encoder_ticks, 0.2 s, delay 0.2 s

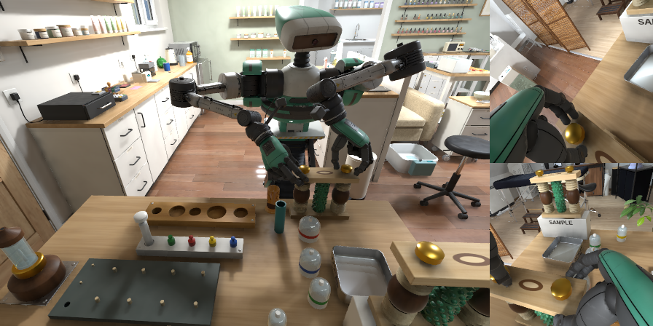R joints 103 61 -99 116 69 -32 84, 534 -62 150, 1 71 -71, 100 -1 1, 52, tips 15 13 124, 24 80 125, 6 80 125, -10 43 56, -22 42 51. L joints 124 14 -110 86 88 -103 129, 537 65 173, 1 -1 -100, -44 -90 0, 38, tips 15 -20 124, 24 -73 125, 6 -73 125, -10 -40 66, -22 -39 59. Torso joints 236. Base. Camera 1111 -194 530, -86 -4 -51, -3 100 -2
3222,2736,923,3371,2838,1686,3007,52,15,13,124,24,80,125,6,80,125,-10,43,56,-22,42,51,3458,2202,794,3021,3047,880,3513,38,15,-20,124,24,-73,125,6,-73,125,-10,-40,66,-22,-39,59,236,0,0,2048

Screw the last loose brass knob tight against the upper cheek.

3222,2737,922,3370,2840,1688,3003,38,16,43,118,23,65,123,6,65,122,-10,43,56,-21,41,52,3448,2139,775,2913,3129,813,3629,38,16,-19,124,23,-73,125,6,-73,125,-10,-40,66,-21,-40,60,236,0,0,2048
